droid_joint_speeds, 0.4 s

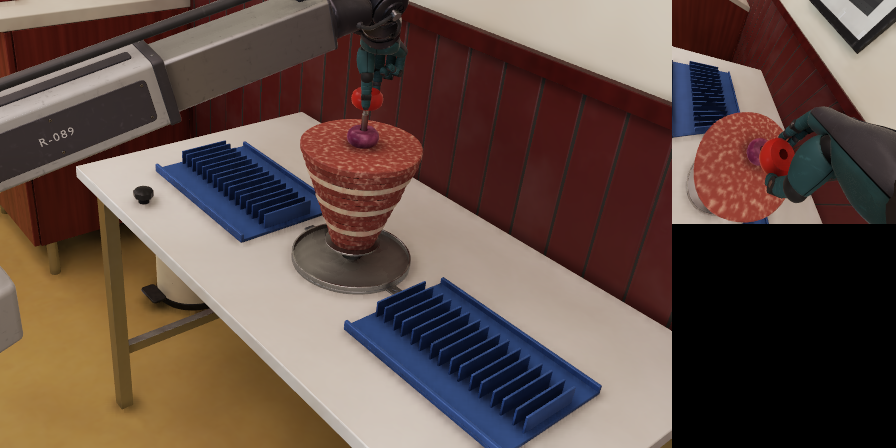R joints 30 105 233 27 -80 -49, 747 -290 370, -1 -1 -100, 94 34 -1, 49, tips 15 16 122, 24 81 123, 6 78 123, -8 28 64, -17 31 56. Torso joints 632. Base. Camera -418 -869 886, 76 40 -52, 51 -86 7

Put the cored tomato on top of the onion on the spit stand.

[-0.10, 0.05, 0.052, -0.05, 0.00, 0.14, 0.64, 0.000, 0.000, 0.000, 0.000, 0.000, 0.000, 0.000, 0.000, 0.000, 0.000, 0.000, 0.000, 0.000, 0.000, 0.000, 0.000, 0.000, 0.000, 0.000]
